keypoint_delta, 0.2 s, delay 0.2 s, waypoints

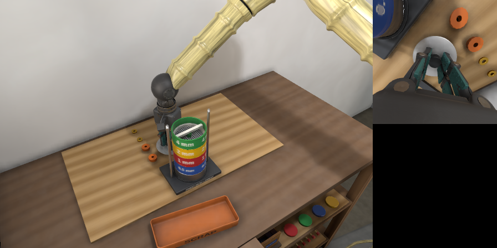R -79 709 730, 0 100 0, -87 0 50, 25. Base. Camera 748, -2 65 76, 100 3 0

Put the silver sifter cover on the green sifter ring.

R500458501491499505510499494 B500500500
